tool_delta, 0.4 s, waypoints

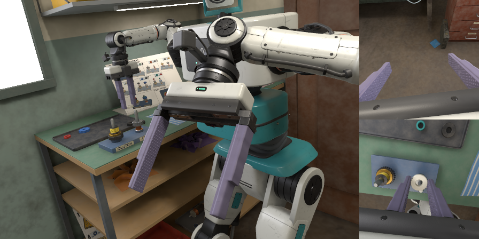R -249 290 1152, 0 100 0, 73 0 68, 36. L -37 219 343, -43 69 -58, -80 0 60, 128. Base. Camera 429, -4 31 95, 99 14 0

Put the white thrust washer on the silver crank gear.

R476508503500500499495 L500500500
